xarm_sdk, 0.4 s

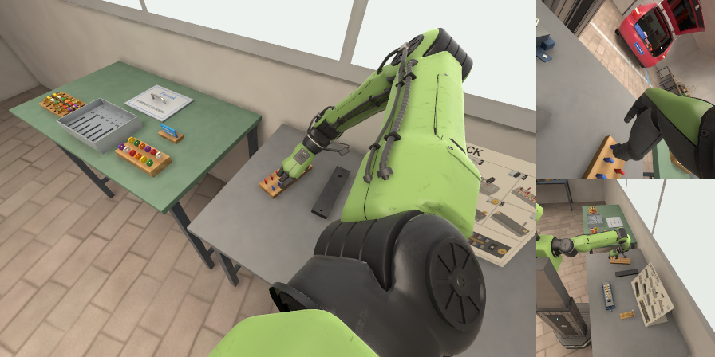R 377 -429 111, 31 6 -95, -7 100 4, 28, tips 15 17 124, 15 76 125, 6 43 74, -10 40 66. Base. Head -46 52. Camera 105 -54 702, 43 -45 -78, -72 -70 0
arm.set_servo_cartesian([377.2, -429.1, 111.2, 177.4, 18.4, -176.9])
arm.set_gripper_position(248)
arm.move_thumb(15.3, 16.7, 124.2)
arm.move_index(15.0, 76.1, 125.3)
arm.move_middle(6.5, 43.3, 74.0)
arm.move_ring(-9.7, 40.4, 66.2)
base.move(0.0, 0.0, 0.0)
head.move(-45.8, 51.6)

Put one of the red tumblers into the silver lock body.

arm.set_servo_cartesian([377.7, -429.2, 110.9, 177.4, 18.3, -176.9])
arm.move_thumb(15.1, 16.8, 124.3)
arm.move_index(15.7, 76.7, 125.6)
arm.move_middle(6.5, 44.2, 73.3)
arm.move_ring(-9.7, 40.4, 66.3)
base.move(82.8, -0.8, -1.0)
